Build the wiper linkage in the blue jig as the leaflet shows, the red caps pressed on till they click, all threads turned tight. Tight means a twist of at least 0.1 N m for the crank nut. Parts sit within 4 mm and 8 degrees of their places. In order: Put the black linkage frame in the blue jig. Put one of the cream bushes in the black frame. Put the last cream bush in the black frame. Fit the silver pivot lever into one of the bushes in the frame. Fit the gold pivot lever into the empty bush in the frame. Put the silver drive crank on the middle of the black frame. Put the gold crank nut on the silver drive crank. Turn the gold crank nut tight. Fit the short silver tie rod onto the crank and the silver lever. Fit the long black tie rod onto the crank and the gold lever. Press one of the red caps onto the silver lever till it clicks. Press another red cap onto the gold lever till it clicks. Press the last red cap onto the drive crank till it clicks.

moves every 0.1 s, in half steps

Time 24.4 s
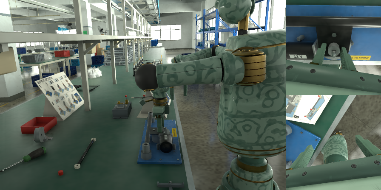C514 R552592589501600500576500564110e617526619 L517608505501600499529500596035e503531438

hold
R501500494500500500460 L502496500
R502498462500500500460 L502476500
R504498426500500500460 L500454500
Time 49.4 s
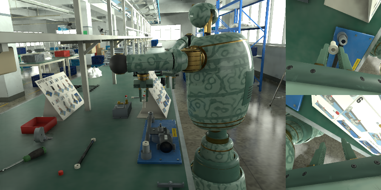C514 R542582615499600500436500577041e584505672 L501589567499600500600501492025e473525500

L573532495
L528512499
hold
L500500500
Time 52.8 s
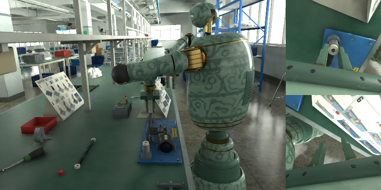C514 R542582615499600500436500577041e584505672 L507605567500600503600501492025e474537502

hold
L500512496
L500504496500500500516
L500502496
hold
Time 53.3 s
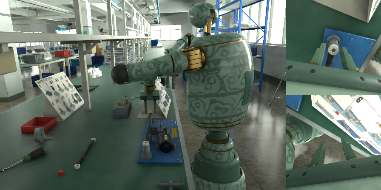C514 R542583615499600500436500577041e584505672 L507605567500600503600501492041e474537502

L502498500
L500492502500500500495
L483470504
L461448506
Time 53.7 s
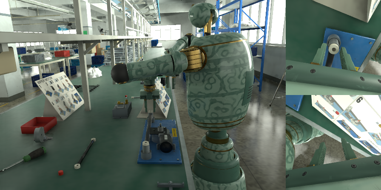C514 R542582615499600500436500577041e584505672 L506603567500600503600501492036e474535501

L422454512498500500500
L389472519
L375486527
L379488538498500500500
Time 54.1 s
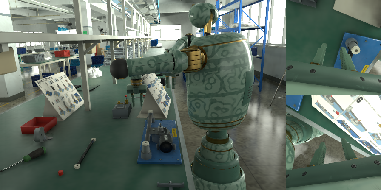C514 R542582615499600500436500577041e584505672 L485596571500600502600500492036e473531499

L392490555
L404492573
L418496592
L429498605500500504500
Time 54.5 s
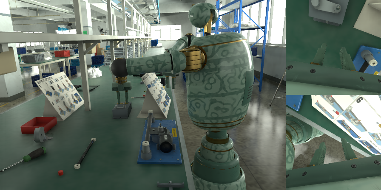C514 R542582615499600500436500577041e584505672 L464594585501600501600499492036e473531513

L440498610
L449498607500500504500
L466500577
L488502537500500502500
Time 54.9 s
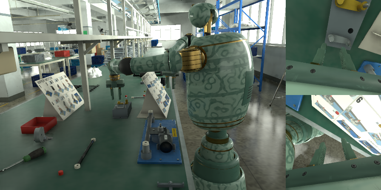C514 R542582615499600500436500577041e584505672 L452593606501600500600499492036e481533539

hold
hold
L500506500
L498534500
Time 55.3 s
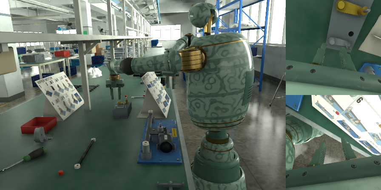C514 R542582615499600500436500577041e584505672 L452594607500600500600500492036e481533541

L494564497502502502500
L496566498
L498548500
L502522500
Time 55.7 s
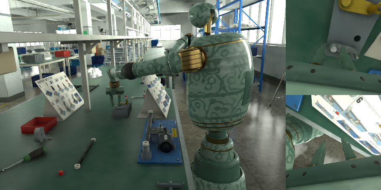C514 R542582615499600500436500577041e584505672 L451606607499600501600501491036e483540542

L502508500
hold
L500498500500500500464
hold
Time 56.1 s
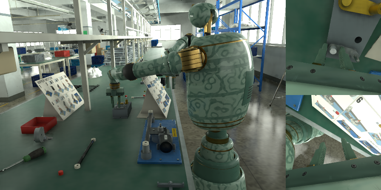C514 R542582615499600500436500577041e584505672 L451607607499600501600501491017e484540542

hold
hold
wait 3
L500468500
L500438500
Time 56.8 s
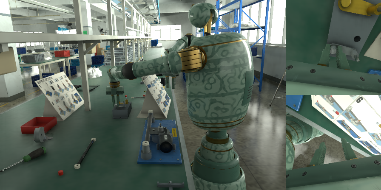C514 R542583615499600500436500577041e584505672 L451603607500600501600500491017e483539542

L500422500
L502426496
L509438471e476462457
L520454440e466466422
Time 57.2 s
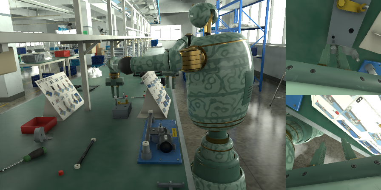C514 R542583615499600500436500577041e584505672 L452589603498600501600502491017e480531537

L534478405
L542500382
L546512370498500498500
L545512378
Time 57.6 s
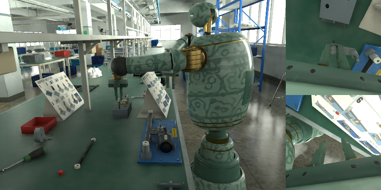C514 R542583615499600500436500577041e584505672 L461589579498600501600502491017e473529510

L530506423
hold
hold
hold
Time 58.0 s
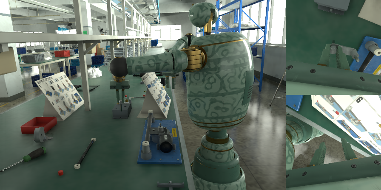C514 R542583615499600500436500577041e584505672 L463589573499600500600501491017e473529501

hold
hold
L500498498
L500500496
